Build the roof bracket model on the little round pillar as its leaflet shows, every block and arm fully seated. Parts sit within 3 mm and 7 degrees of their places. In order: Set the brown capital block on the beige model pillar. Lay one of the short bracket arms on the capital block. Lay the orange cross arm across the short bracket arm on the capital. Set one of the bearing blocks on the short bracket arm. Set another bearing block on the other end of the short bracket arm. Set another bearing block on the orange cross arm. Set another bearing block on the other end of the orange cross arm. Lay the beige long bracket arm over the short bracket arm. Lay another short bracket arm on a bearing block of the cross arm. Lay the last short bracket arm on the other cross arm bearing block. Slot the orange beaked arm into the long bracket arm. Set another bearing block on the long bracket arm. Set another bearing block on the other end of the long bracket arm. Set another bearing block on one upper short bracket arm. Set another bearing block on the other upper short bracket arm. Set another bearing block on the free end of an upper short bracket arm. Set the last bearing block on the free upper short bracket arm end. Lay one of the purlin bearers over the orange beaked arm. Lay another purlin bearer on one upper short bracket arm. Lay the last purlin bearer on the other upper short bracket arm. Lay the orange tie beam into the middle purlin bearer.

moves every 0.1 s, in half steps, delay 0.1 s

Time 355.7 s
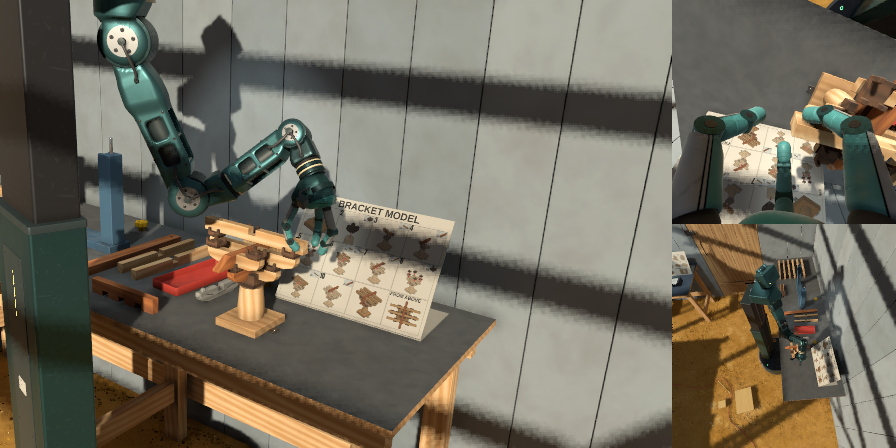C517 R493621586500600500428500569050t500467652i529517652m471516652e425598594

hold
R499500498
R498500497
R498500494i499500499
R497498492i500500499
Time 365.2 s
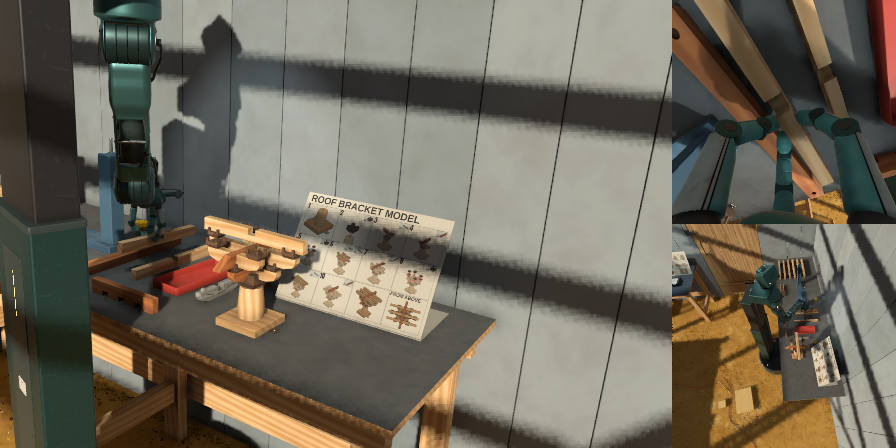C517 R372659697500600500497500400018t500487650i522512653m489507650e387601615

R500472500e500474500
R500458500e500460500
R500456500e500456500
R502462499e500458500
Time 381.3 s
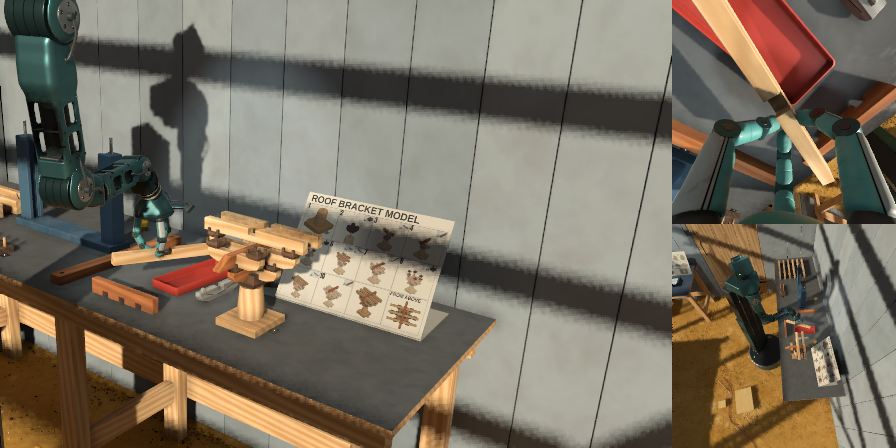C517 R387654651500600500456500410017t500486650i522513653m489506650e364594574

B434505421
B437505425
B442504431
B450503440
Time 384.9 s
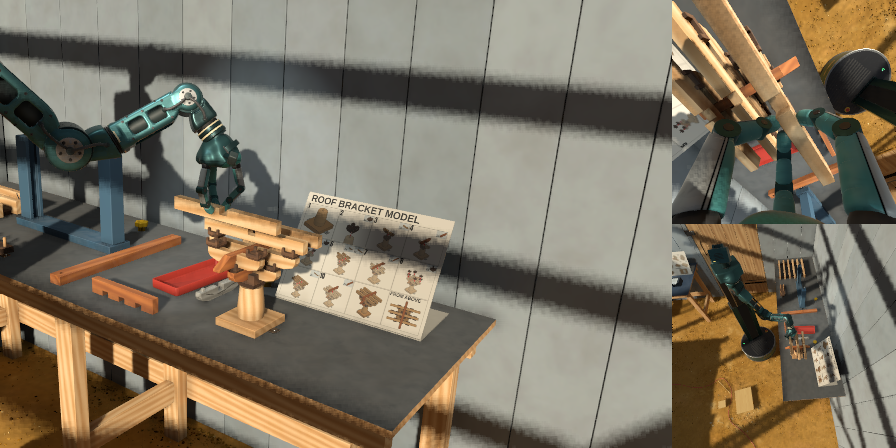C517 R441606597502600494400502504017t500487650i522513653m489506650e366572574

R516528495
hold
hold
hold
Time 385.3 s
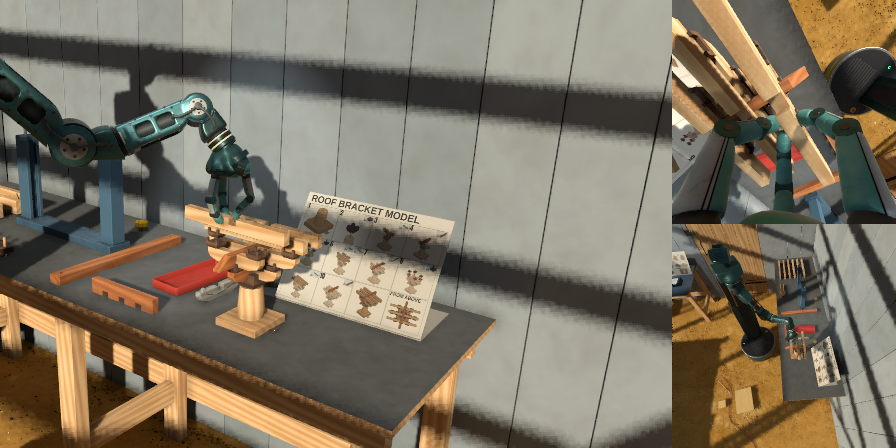C517 R445610596502600494400502507017t500487650i522513653m489506650e369570573

hold
hold
R501508504
R502516506
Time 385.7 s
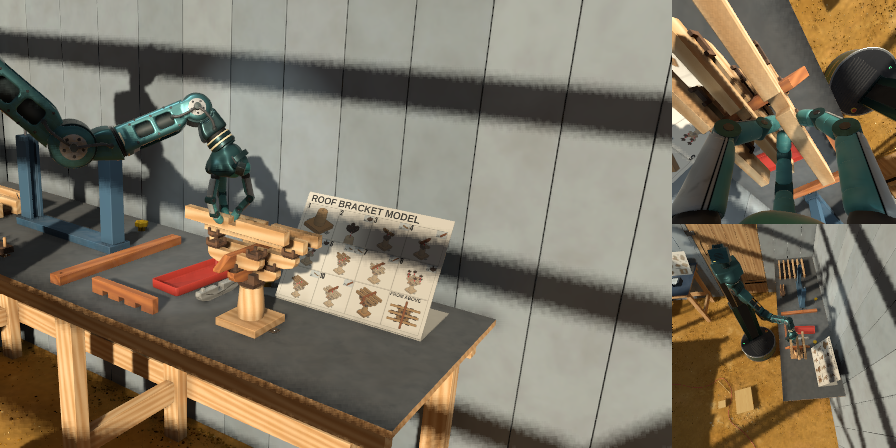C517 R445610596502600494400503507017t500487650i522513653m489506650e368570573

R502520506499500498500
R504520505
R501520504
R502518506
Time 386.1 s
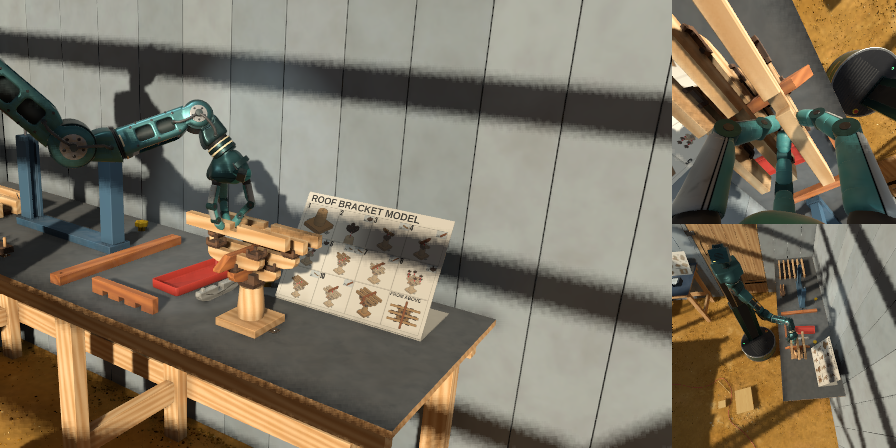C517 R446615597503600494400503507017t500487650i522513653m489506650e368570573

R501512504499502498500
R501504502
hold
hold
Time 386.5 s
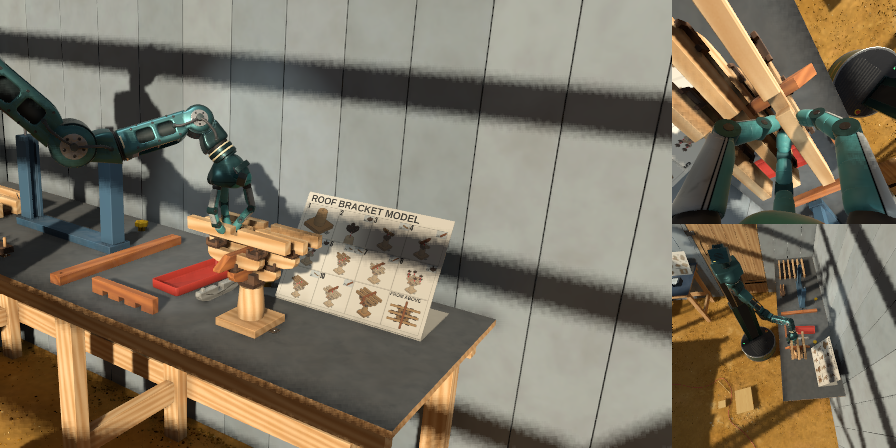C517 R446617598503600493400504507017t500487650i522513653m489506650e368570574

R500500497501500502500
R499502496
R500502497
R500504500
R500504500
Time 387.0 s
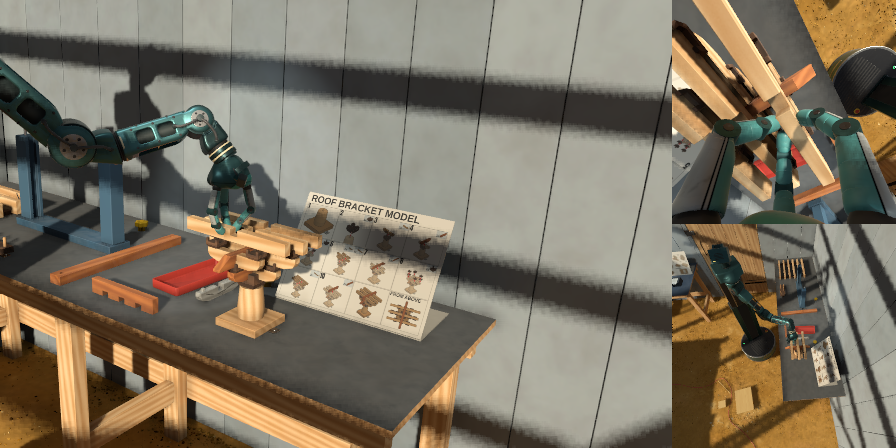C517 R446617598503600494400503508017t500487650i522513653m489506650e368570574

R498506501
R498506501
R500506500
R500506497500498500500
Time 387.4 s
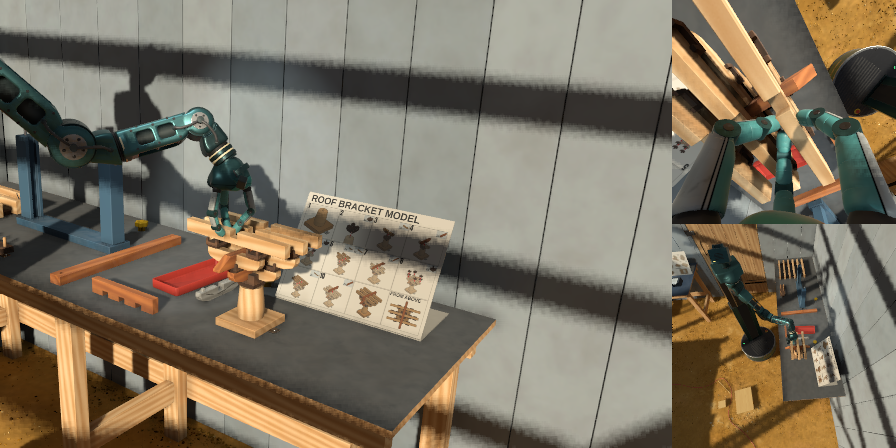C517 R446618598503600494400503508017t500487650i522513653m489506650e368570574

R500506497
R500506500502496499500
hold
hold
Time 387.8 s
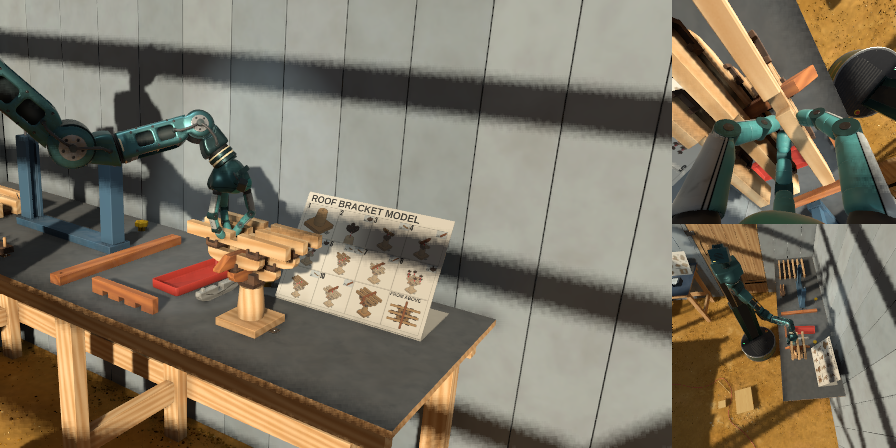C517 R446620598503600494400503506017t500487650i522513653m489506650e368571573

hold
Rt500495500i503502500m497502500
Rt500496499i503502499
Rt500496499i503502499
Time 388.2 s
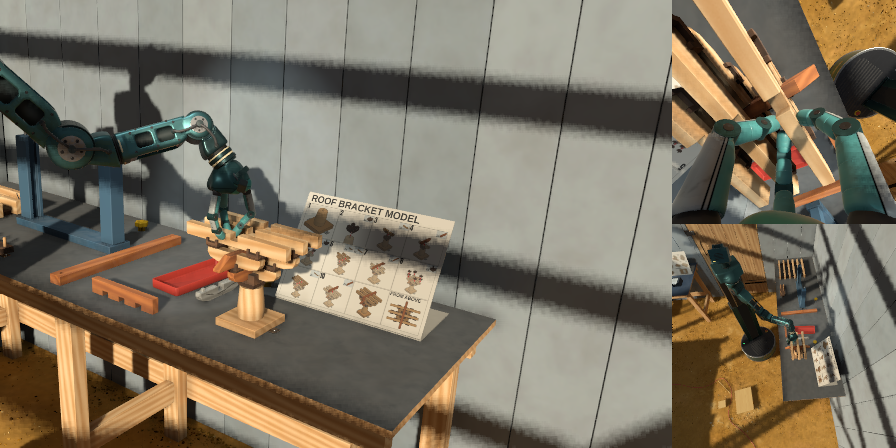C517 R446620598503600494400504505018t500486649i523513653m489506650e367571573

Rt500497500i503502499m497502500
Rt500499501i505503501m497502500
Rt500499503i503502501m496502501
R500502500t500498503m496503502
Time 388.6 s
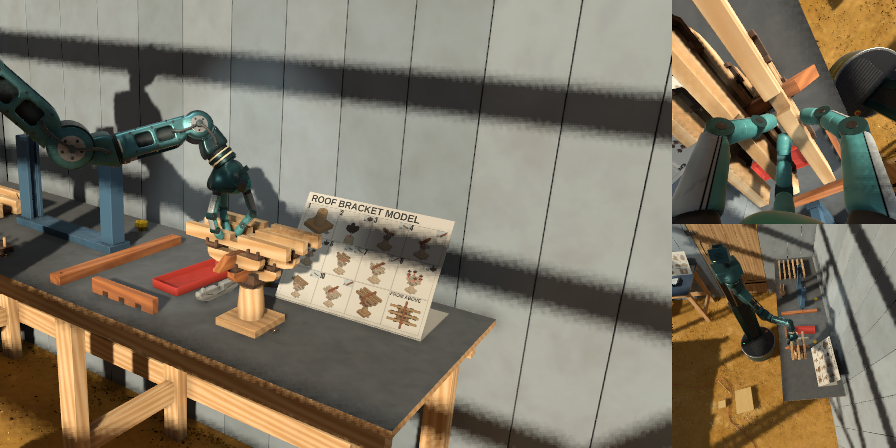C517 R446620598503600494400504505028t500481649i527515652m485509650e367571573

hold
Rt500498501
Rm499500501
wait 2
R499478498
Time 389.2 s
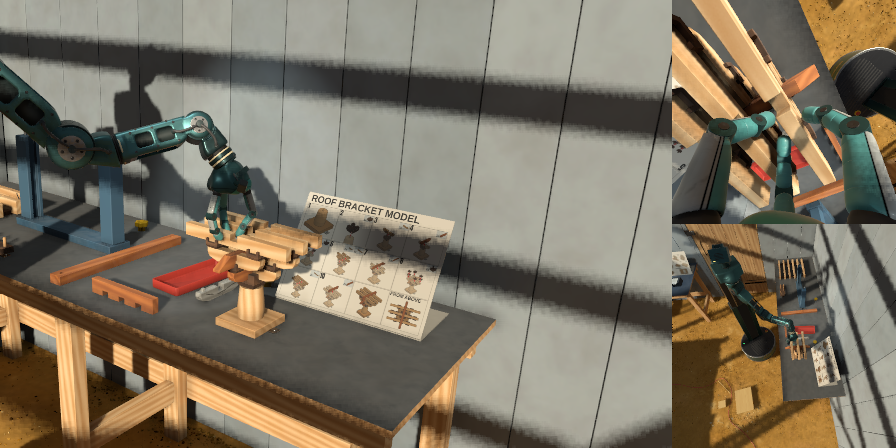C517 R446620598503600494400504505034t500479652i528516653m481511652e367571573

R499456498
R500442500
R500448500
R500466500
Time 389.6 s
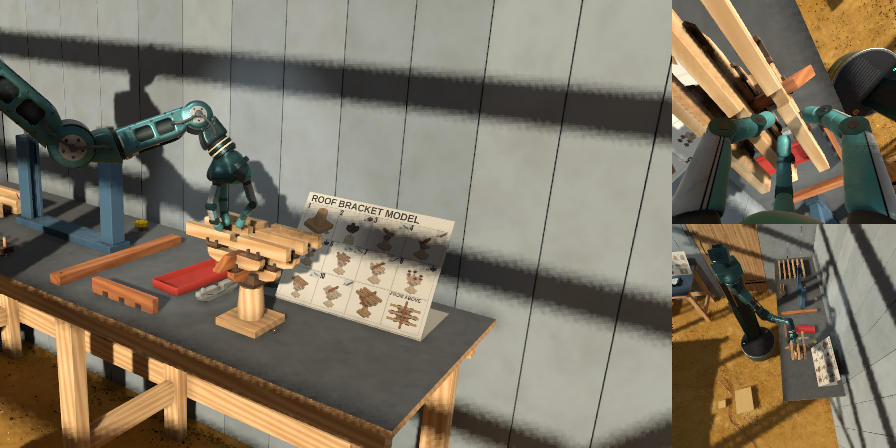C517 R446613597504600494400504505034t500479652i528516653m481511652e368570573

hold
hold
hold
R464500487501508502500t500491500i498499500m493504500
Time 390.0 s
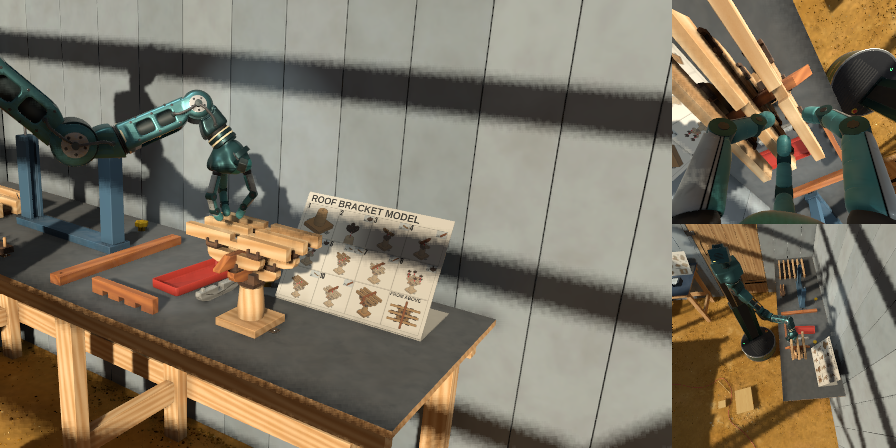C517 R446609598503600494400504505034t500479652i528516653m481511652e369569574

R427500476501516502500t500486500i502501500m489507500
R399506473502524503500
R392512476502526503500
R392528489502530503500
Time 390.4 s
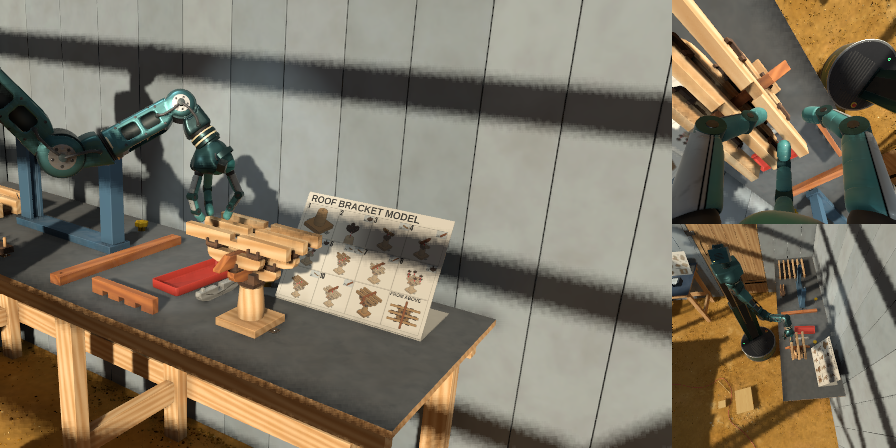C517 R434609594502600495401503515050t500467652i529517653m472516652e361577571

R397544502504534502500
R407558518505536503500
R416566529504538505500
R426572538502538503500
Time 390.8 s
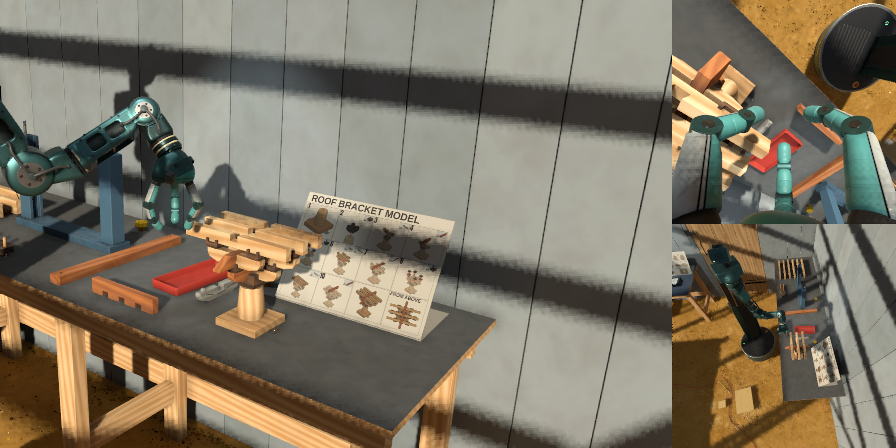C517 R413617594501600499407501537053t500465652i530518653m470517652e346586568

R432574543501538502500
R438576547500538500500
R440576547500540500500
R440576547500540500500
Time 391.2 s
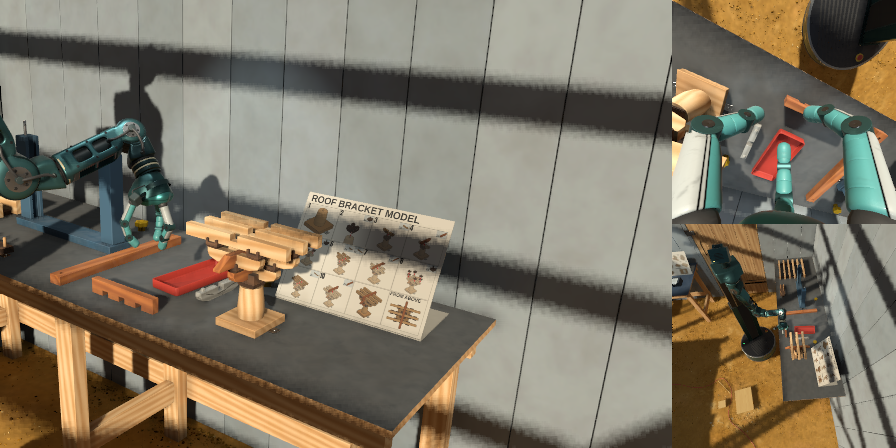C517 R399631603500600500420500560054t500465652i530518653m470517652e338588569

R440574547501540502500
R443576547501538502500
R446576545501536502500
R462572533500528500500
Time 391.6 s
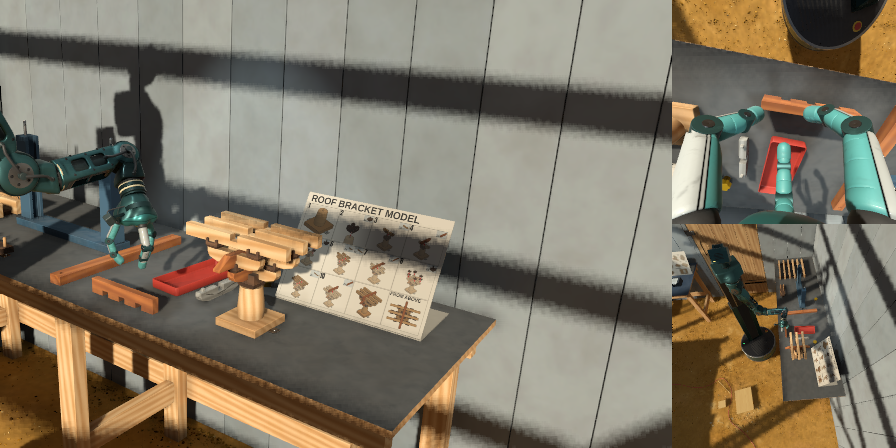C517 R387647612499600500440500580054t500465652i530518653m470517652e336587574

R478564517500518500500
R492540506
R498514501
hold
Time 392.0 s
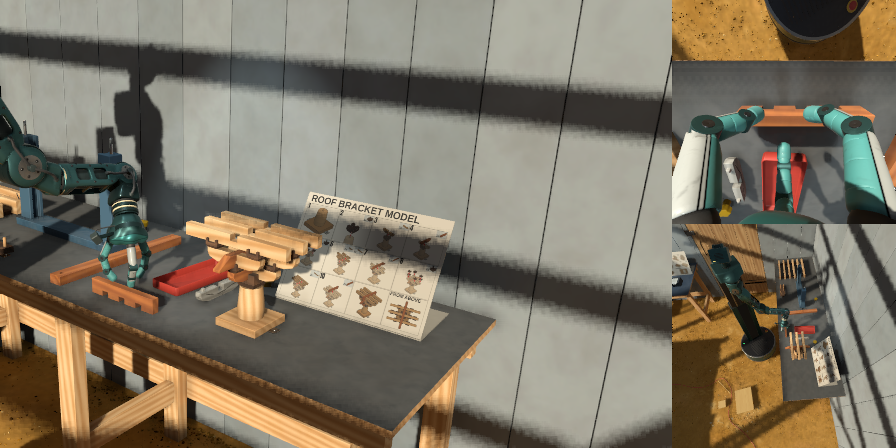C517 R381660617499600499452500588054t500465652i530518653m470517652e337585580

hold
R500522503
R501544507502500499500
R499550506
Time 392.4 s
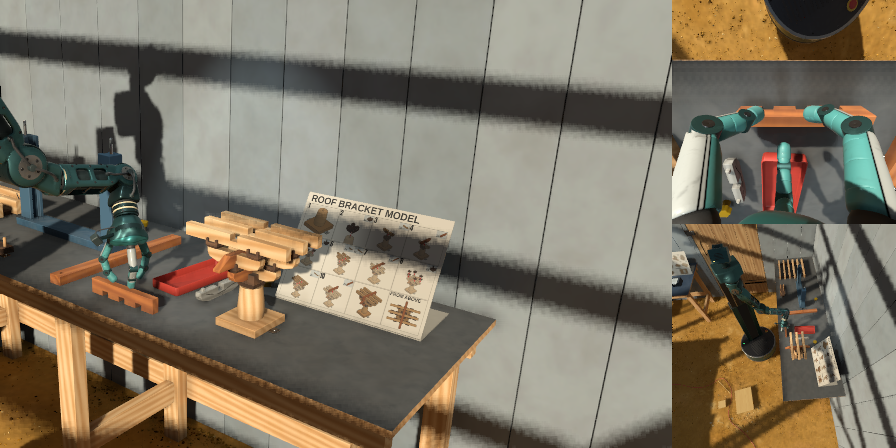C517 R381661617499600500452500588054t500465652i530518653m470518652e338584581

R500540503
R500524500
hold
hold
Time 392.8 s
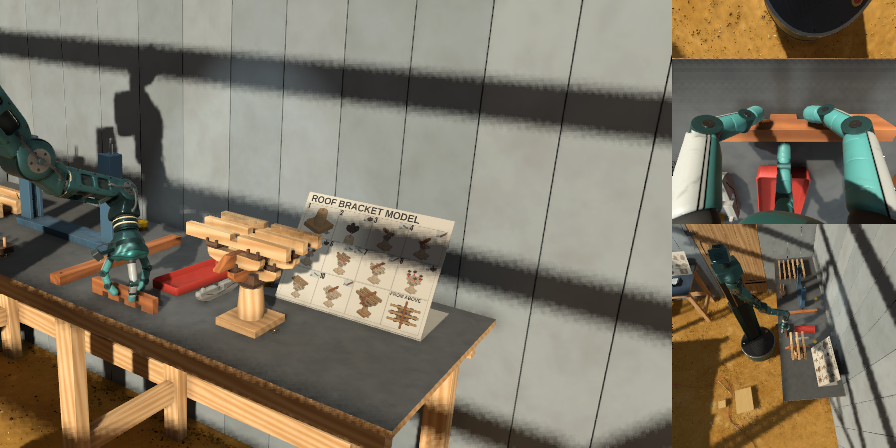C517 R381670618500600500452500588054t500465652i530518653m470517652e340582584

hold
Rt500502500i497498500m502499500
Rt500505500i495497500m504498500
hold
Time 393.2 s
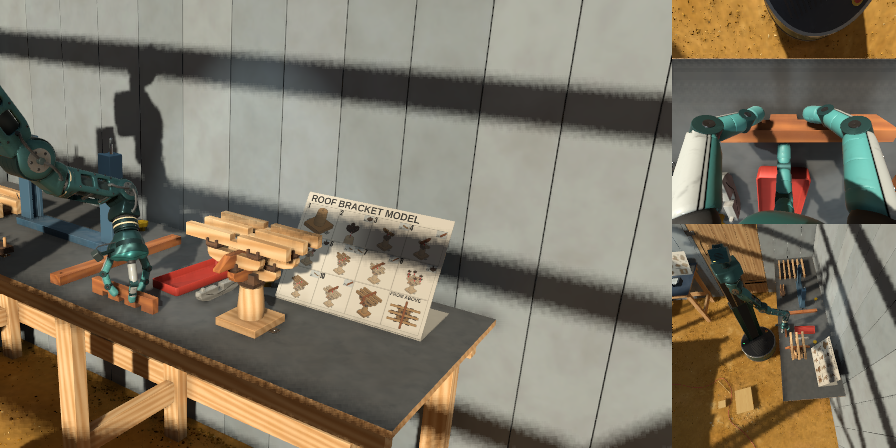C517 R381670618500600501452499588051t500466652i529517653m470517652e340582584

Rt500504500i495497500m504498500
Rt500504500i495497500m504498500
Rt500504500i495497500m504498500
Rt500504500i495497500m504498500
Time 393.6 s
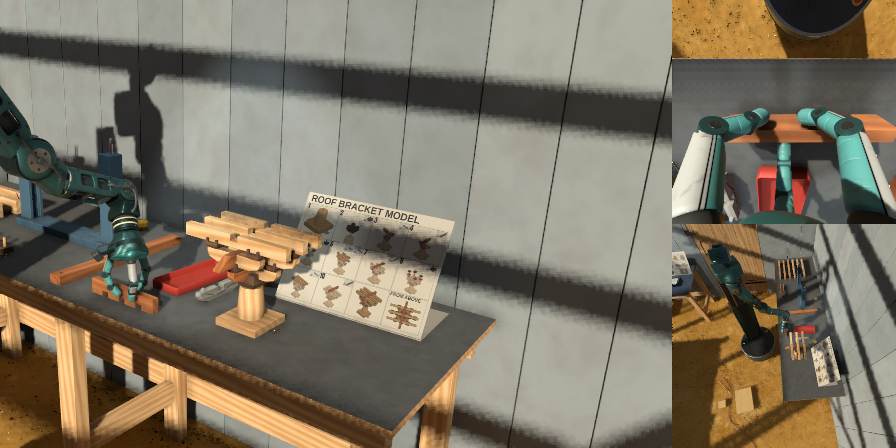C517 R381670618500600501452499588039t500472652i523513653m475514652e340582584

Rt500504500i495497500m504498500
Rt500504500i495497500m504498500
Rt500504500i495497500m504498500
Rt500504500i495497499m501500500
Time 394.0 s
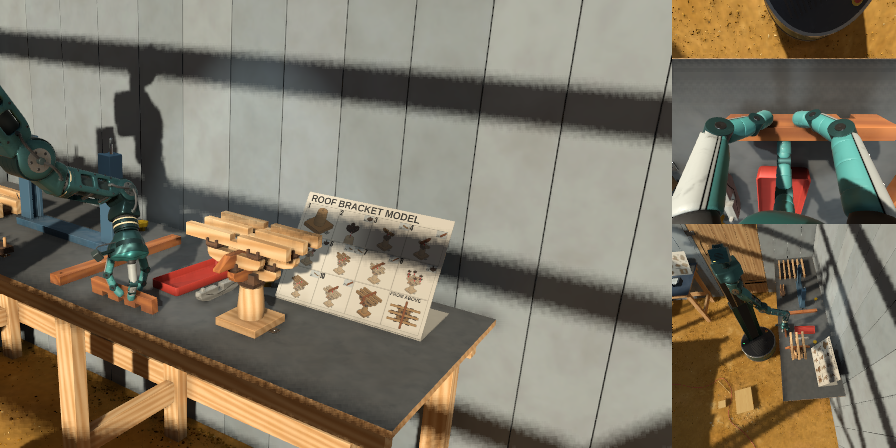C517 R381670618500600501452499588029t500477652i518510653m479512653e340582584

Rt500504500i499500499
Rt500504500m500500499
Rt500505500
Rt500505500
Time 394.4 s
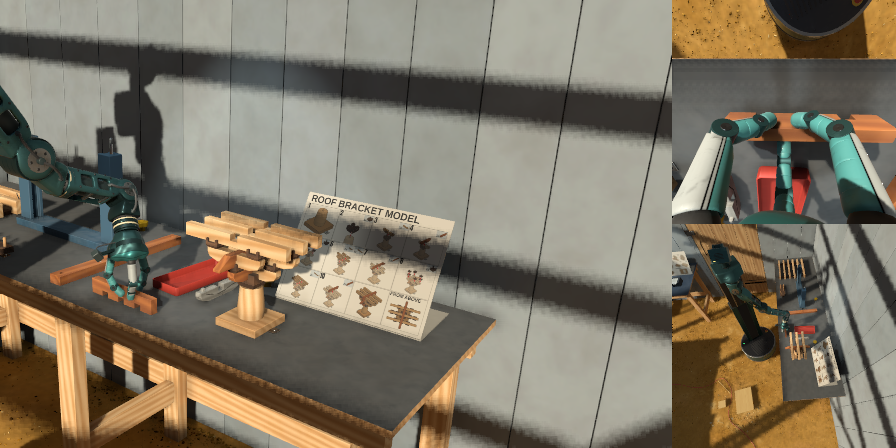C517 R381670618500600500452499588025t500481652i516509652m478513653e340582584

Rt500505500
Rt500505500m501500500
Rt500506500
Rt500506499
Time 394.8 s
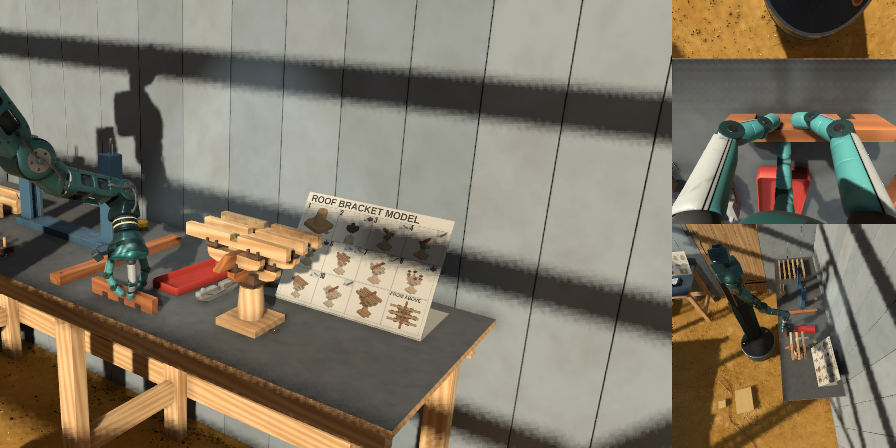C517 R381670618500600500452499588023t500486653i516509652m477514653e340582584

Rt500503499
Rt500505497i494497497m509495496
Rt500509495i488493494m516491493
Rt500512493i485491492m520489491
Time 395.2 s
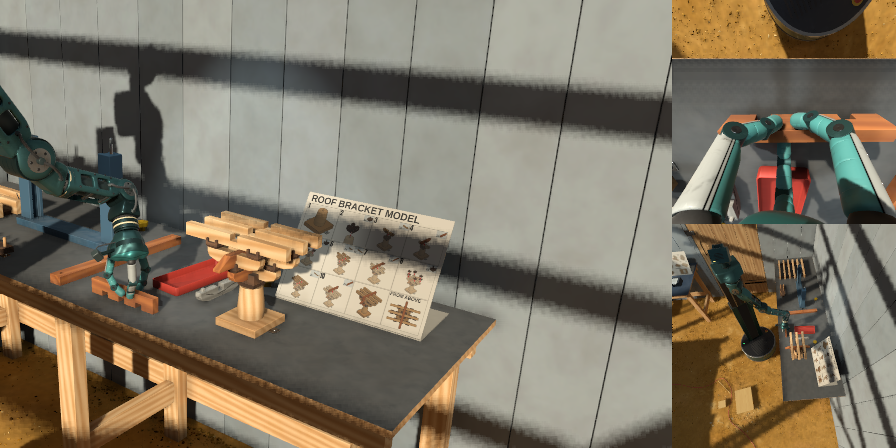C517 R381670618500600501452499588019t500489652i513508651m477513653e340582584

Ri489494494m519489491
Ri493496497
Ri494497497m519489491
R500496500i494498497
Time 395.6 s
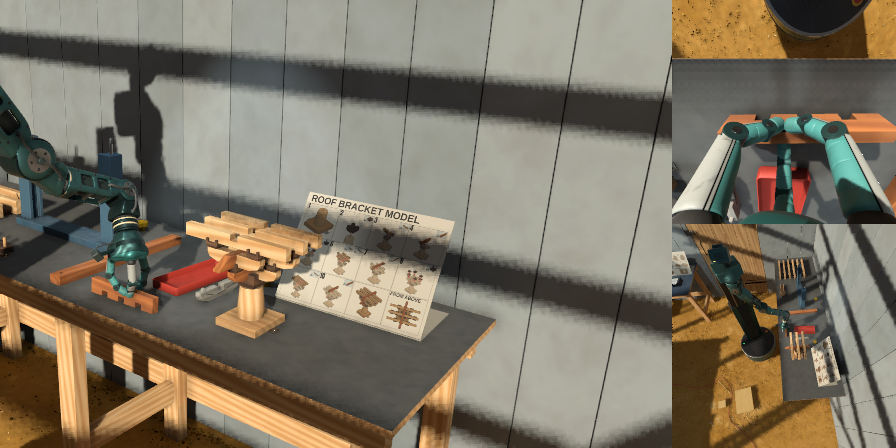C517 R381670618500600501452499588013t500492651i508504648m477514653e340582584

R500474500
R500448500i494498497
R500434500t499508496i494499497
R500436500t499508496i494499497m519488491
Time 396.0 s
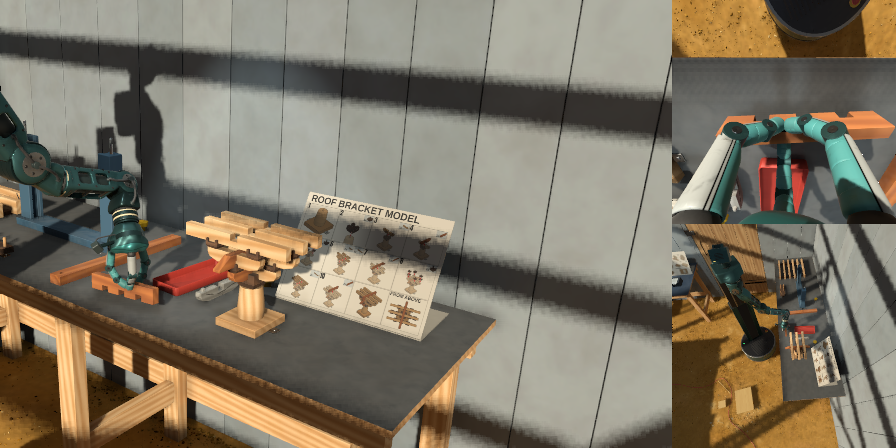C517 R381663618500600501452499588013t500492651i508504648m477514653e338583582

R499458498t499508496i494499497
Rt499508496i494499497m519488491
Rt499508496i493500497m519488490
R501500502t499508496i493500497m519488490
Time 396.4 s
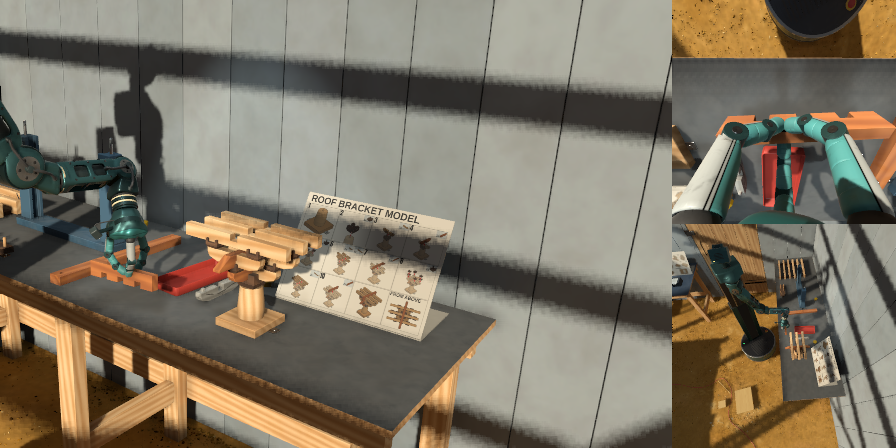C517 R381656618500600500452500588013t500492651i508504649m477514653e336585579

Rt499508496i493500497m519488490
Rt499508496i493501497m519488490
R499488498500492500500t499508496i493501497m519487490
R497470500501476502500t498507496i493501497m519487490
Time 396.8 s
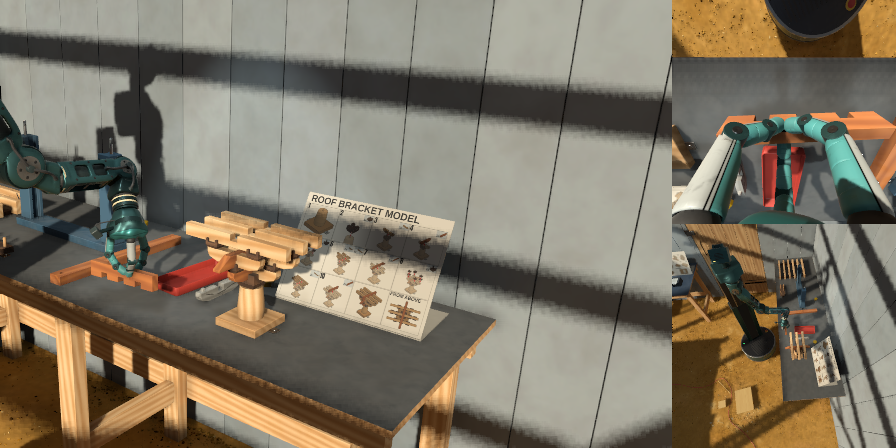C517 R381656618500600500452500588013t500492651i508504649m477514653e337585579

R494454499503464500500t498507496i493501497m519487490
R492450496503460500500t498507497i494502498m519487490
R489450496503460500500t498507497i494502498m519487490
R489450496501460502500t498507497i494502498m519487490
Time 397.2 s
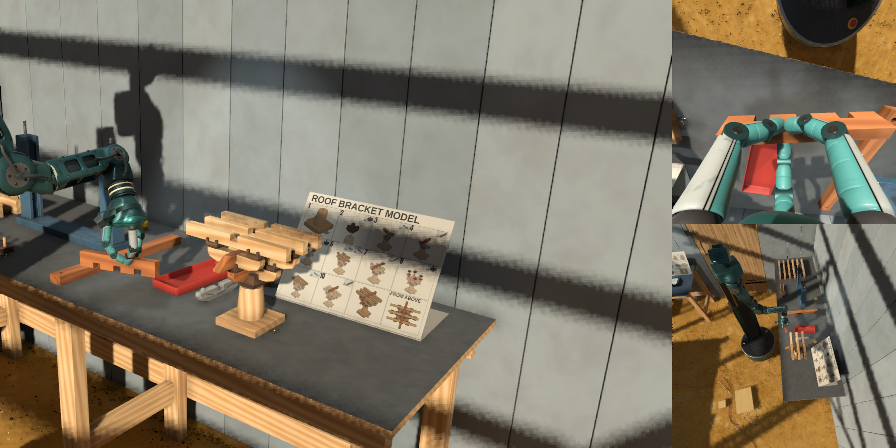C517 R380647617499600502432498573013t500492651i508505649m477514653e333588575

R488450494501462502500t498507496i494502498m520487490
R486452496501462502500t498507496i494503498m520487490
R486452496503460500500t498507496i494503498m519487490
R486452496501460502500t498507496i494503498m520487489
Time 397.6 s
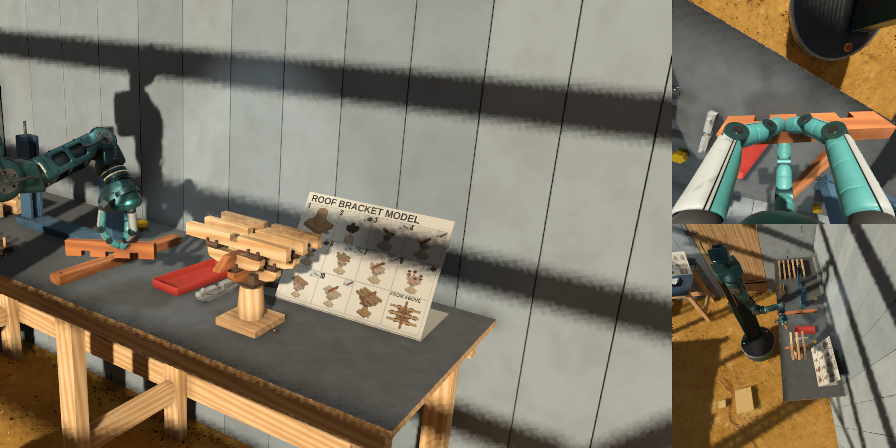C517 R377637617498600503414497552013t500492651i508505649m477513653e329590570

R486452496501462502500t498507496i494503498m520486489
R486452496502462503500t498507496i494504498m520486489
R485452497502460503500t498507496i493504498m519486489
R485452494501460502500t498507497i493504498m519486489
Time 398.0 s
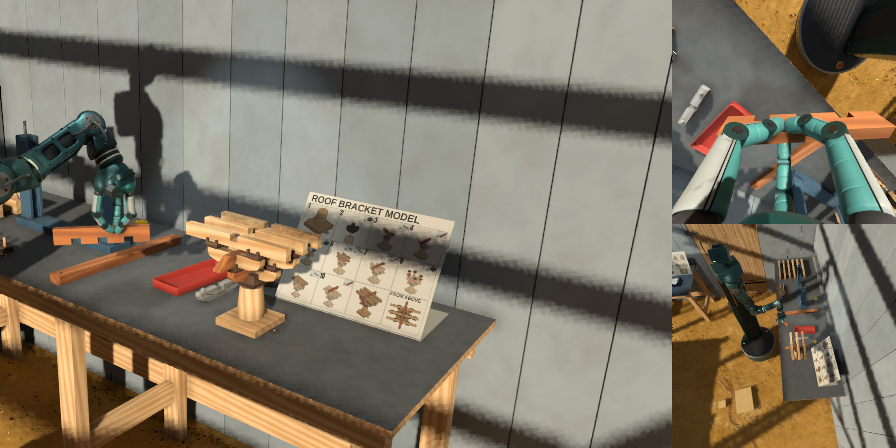C517 R374627616496600503404495526013t500492651i508505649m477513653e327591566

R483452495501460502500t498507497i493504498m519486489
R483452495500462503500t498507496i493505498m519486489
R485452497500462503500t498507496i493505498m519486489
R486452496501462504500t498507496i493505498m519486489
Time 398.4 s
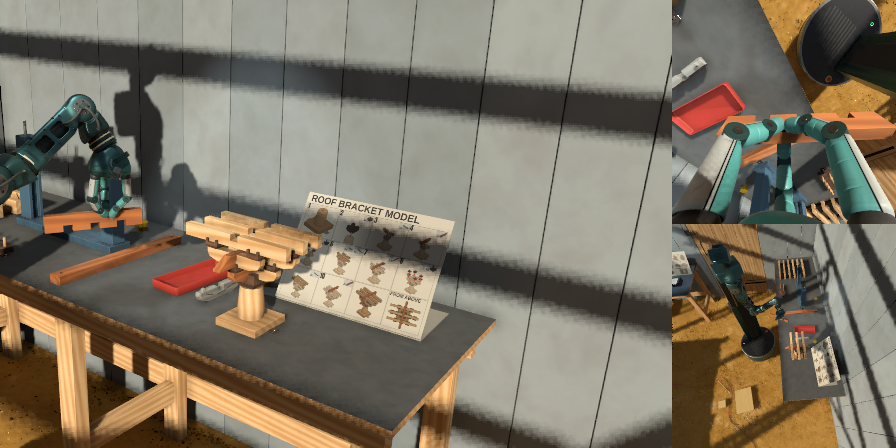C517 R371617615494600502400494498013t500492651i508505649m477513652e326592565

R486452496502460503500t498507496i493505498m519486489
R485452494501460502500t498507496i493505498m519485489
R483452495500460503500t498507497i493505499m519485489
R483452495500462503500t498507497i494505499m519485489
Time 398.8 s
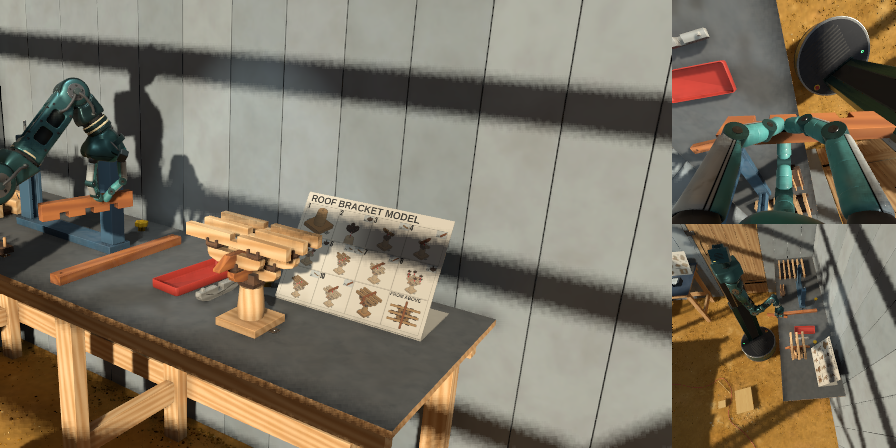C517 R368608614493600501405493470013t500492651i508505649m477513652e327591566

R488460497500470503500t498507497i493505499m519485489
R494480499500484503500t498507496i493505498m519485489
Rt498507496i493505498m519485489
Rt498507496i493505498m519485489
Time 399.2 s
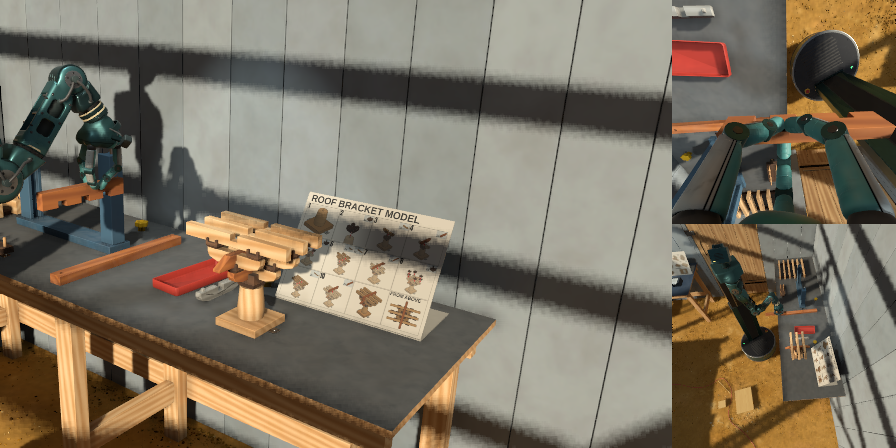C517 R366601613491600499412492454013t500492651i508505649m477513652e329590568

Rt498507496i493505498m519485489
Rt498507496i493505498m519485489 B502500500
Rt498507496i493505498m519485489 B509500500
Rt498507497i493505498m519485489 B519500500
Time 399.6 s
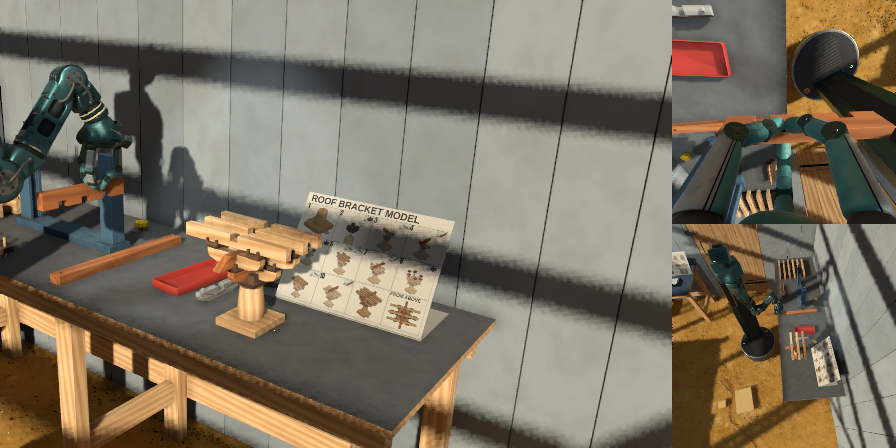C517 R366601613491600499411491454013t500492651i508505649m477513652e330590568

R504500499t498507497i493505498m519485489 B530500500
Rt498507497i493505499m519485489 B540500500
Rt498507496i493505498m519485489 B549500500
Rt498507496i493505498m519485489 B556500500
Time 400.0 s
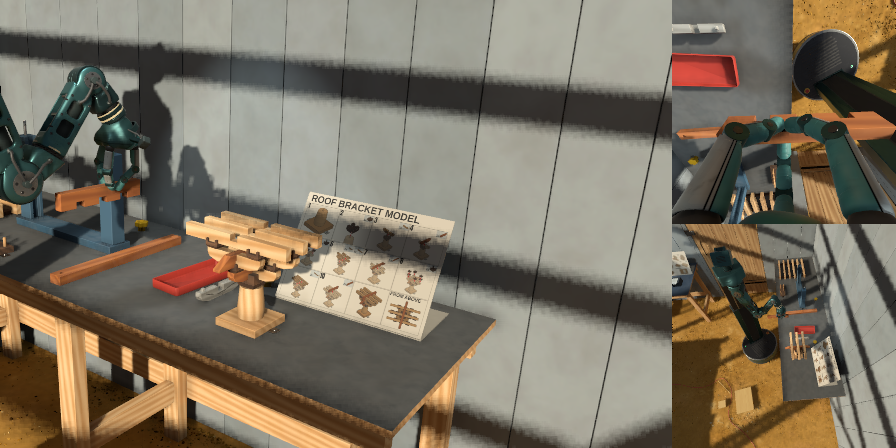C517 R379601613491600499411492454013t500492651i508505649m477513652e341590568

Rt498507496i493505498m519485489 B563500499
Rt498507496i493505498m519485489 B567500499
Rt498507496i493505498m519485489 B571500499
Rt498507496i493505498m519485489 B573500500
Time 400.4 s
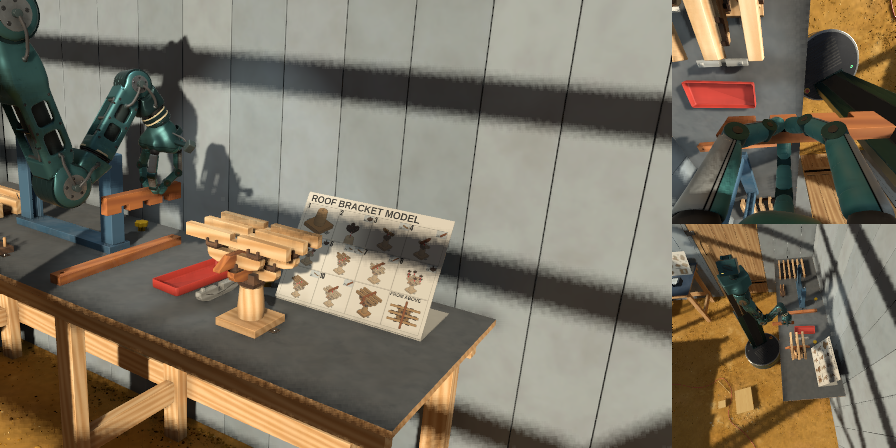C517 R405601612491600499411491455013t500492651i508505649m477513652e365590567

Rt498507497i493505499m519485489 B572500500
Rt498507497i493505499m519485489 B571500500
Rt498507496i493505498m519485489 B569500500
Rt498507496i493505498m519485489 B564500500
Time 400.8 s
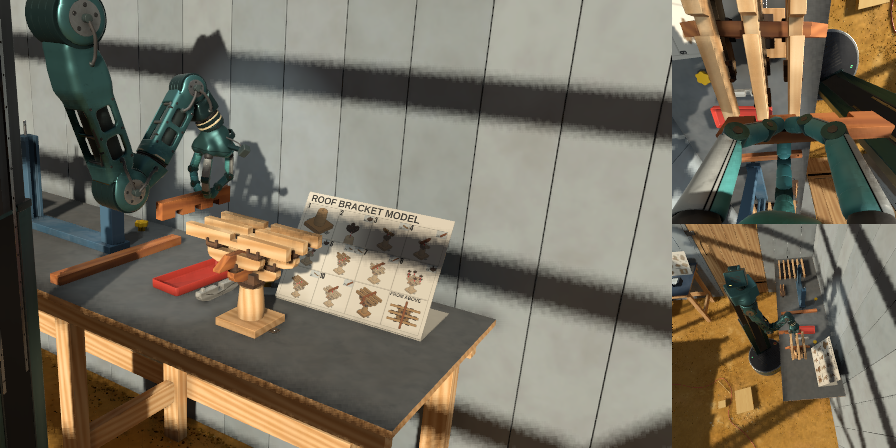C517 R435601610490600499411491455013t500492651i508505649m477513652e395590566

Rt498507496i493505498m519485489 B558500500
Rt498507496i493505498m519485489 B550500499
Rt498507496i493505498m519485489 B542500499
Rt498507497i493505498m519485489 B533500500
